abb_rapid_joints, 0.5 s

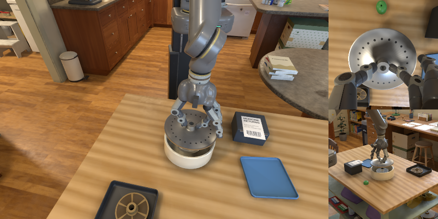R joints 14 45 7 100 -20 42 -87, 613 -84 151, 0 0 -100, 26 97 0, 27, tips 0 -27 175, 30 94 176, 0 23 178, -30 94 176. Torso joints 892. Base. Camera 1043 -203 594, -75 4 -66, 5 100 0
MoveAbsJ [14.3,44.9,7.5,99.9,-20.2,41.8,-87.1], vmax, fine, tool0;
g_MoveTo 26.5;
Set_thumb [0.0,-26.5,175.1];
Set_index [30.3,94.4,176.2];
Set_middle [0.0,23.3,177.7];
Set_ring [-30.3,94.4,176.3];
Set_torso [891.7];
Set_base [0.0,0.0,0.0];

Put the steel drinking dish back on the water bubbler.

MoveAbsJ [14.5,49.2,7.4,99.0,-19.7,37.7,-85.9], vmax, fine, tool0;
g_MoveTo 11.7;
Set_thumb [0.0,-6.6,168.1];
Set_index [30.3,94.2,176.2];
Set_middle [0.0,-6.7,164.7];
Set_ring [-30.3,94.2,176.3];
Set_base [0.1,0.0,0.0];
